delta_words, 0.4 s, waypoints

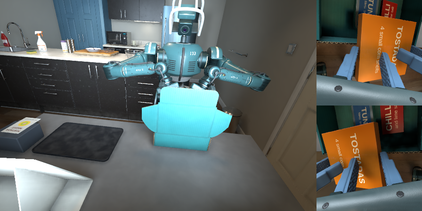R 99 351 669, 35 90 -26, -93 36 -3, 38. L 187 352 670, -42 88 -21, -90 -39 18, 38. Base. Camera 477, 2 46 89, 100 -5 0

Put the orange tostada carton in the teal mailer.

R right 3 up 1 tipright 1 close 2 L left 3 away 2 cw 1 tipleft 1 close 2 B498505500
